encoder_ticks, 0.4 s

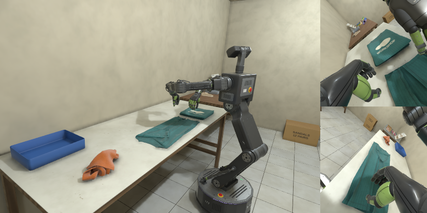R joints 83 3 -96 100 85 -47 -7, 304 176 954, 0 1 -100, -22 98 1, 40, tips 15 20 125, 21 74 125, 4 75 126, -13 75 122, -28 76 109. L joints 79 61 -88 92 114 -56 -53, 488 249 956, 1 -2 -100, -30 95 -2, 40, tips 15 -19 124, 21 -74 125, 4 -75 125, -13 -75 122, -27 -76 109. Torso joints 464. Base. Camera -804 1565 1438, 73 -63 -27, -64 -76 5
2987,2088,954,3184,3020,1508,1964,40,15,20,125,21,74,125,4,75,126,-13,75,122,-28,76,109,2945,2744,1048,3092,3347,1413,1446,40,15,-19,124,21,-74,125,4,-75,125,-13,-75,122,-27,-76,109,464,0,0,2048

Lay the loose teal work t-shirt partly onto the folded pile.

2988,2087,957,3185,3021,1505,1965,40,15,20,125,21,74,125,4,74,126,-13,74,122,-28,76,109,2944,2745,1053,3092,3346,1409,1447,40,15,-19,124,21,-75,125,4,-75,125,-13,-74,122,-27,-76,109,449,0,0,2048
